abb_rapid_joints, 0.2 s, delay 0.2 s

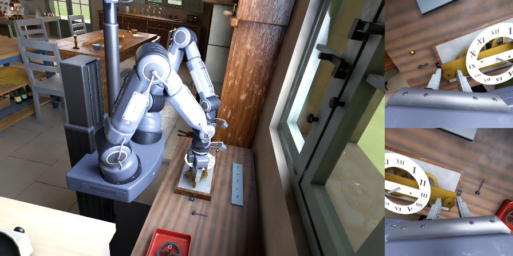R joints -37 30 -17 120 -16 39 13, 360 -89 102, 0 0 -100, 38 -93 0, 37. L joints -22 24 -8 123 -25 40 10, 359 144 102, 0 0 -100, -41 -91 0, 37. Torso joints 466. Base. Camera 404 -833 750, -10 86 -50, 98 18 12
T_ROB_R: MoveAbsJ [-37.1,30.3,-16.6,120.1,-16.4,39.2,13.5], vmax, fine, tool0;
T_ROB_R: g_MoveTo 37.2;
T_ROB_L: MoveAbsJ [-21.7,24.4,-8.3,123.1,-25.1,40.2,10.3], vmax, fine, tool0;
T_ROB_L: g_MoveTo 37.4;
Set_torso [465.6];
Set_base [0.0,0.0,0.0];

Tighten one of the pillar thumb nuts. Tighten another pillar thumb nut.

T_ROB_R: MoveAbsJ [-25.7,29.5,-2.7,120.0,-26.0,41.6,-30.6], vmax, fine, tool0;
T_ROB_L: MoveAbsJ [-32.2,25.6,-20.8,123.2,-17.3,38.3,55.8], vmax, fine, tool0;
Set_base [0.1,-0.1,0.0];
